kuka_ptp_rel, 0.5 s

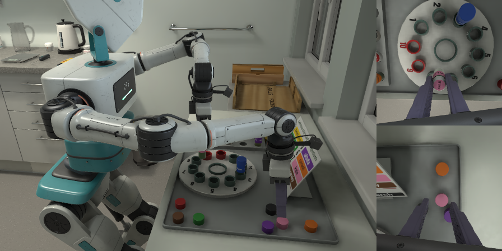R joints 94 25 -95 53 -90 83 -141, 648 -231 69, 14 -2 -99, -17 -99 -1, 46. L joints 108 15 -99 100 -74 84 -88, 401 12 115, 0 0 -100, 17 -98 0, 27. Torso joints 257. Base. Camera 490 -912 642, -13 89 -44, 99 14 -1

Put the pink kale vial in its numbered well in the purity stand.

R: PTP_REL {A1 -0.92, A2 0.07, A3 -0.26, A4 -1.21, A5 -0.46, A6 -1.27, A7 -1.19}
L: PTP_REL {A1 0.93, A2 -5.34, A3 0.73, A4 0.58, A5 1.11, A6 -1.13, A7 5.69}
L: GRIP(20.7)
